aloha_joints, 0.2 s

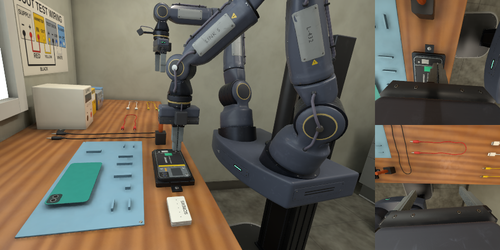R joints -5 -1 -13 91 -20 88 -8, 362 -361 1069, 0 0 -100, 0 -100 0, 110. L joints -43 35 -16 110 -12 47 122, 383 31 859, 0 0 -100, -99 10 0, 2. Torso joints 437. Camera 550 571 1085, -33 -90 -27, -94 32 7
[-0.755, 0.607, -0.278, 1.913, -0.201, 0.823, 2.129, 0.02, -0.089, -0.024, -0.229, 1.584, -0.353, 1.534, -0.135, 1.00, 0.437]

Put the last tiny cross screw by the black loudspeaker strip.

[-0.751, 0.617, -0.279, 1.916, -0.201, 0.808, 2.128, 0.05, -0.089, -0.024, -0.229, 1.584, -0.353, 1.534, -0.135, 1.00, 0.437]
